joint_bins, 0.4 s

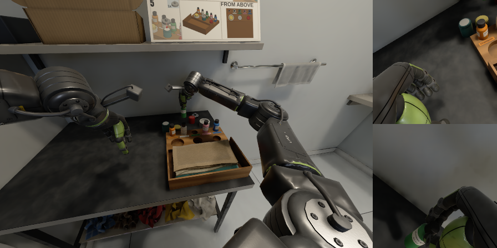R joints 89 55 -74 84 52 -72 48, 637 -384 121, 18 -8 -98, 93 -32 20, 13, tips 15 32 124, 24 60 126, 6 61 125, -10 42 56, -22 42 51. L joints 130 15 -108 101 -79 62 -108, 439 -46 160, -16 -6 -99, -96 25 14, 46, tips 15 -16 124, 21 -77 125, 4 -78 125, -13 -78 122, -28 -80 109. Torso joints 239. Base. Head -33 35. Camera 96 -50 444, 68 -45 -58, -55 -84 0

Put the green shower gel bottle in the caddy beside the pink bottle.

123 155 134 179 131 116 143 1 128 128 128 128 128 128 128 128 128 128 128 128 128 128 128 128 128 128 128 128 128 128 123 128 128 128 128 128 128 128 128 128 128 128 128 128 128 128 128 128 128 128 128 128
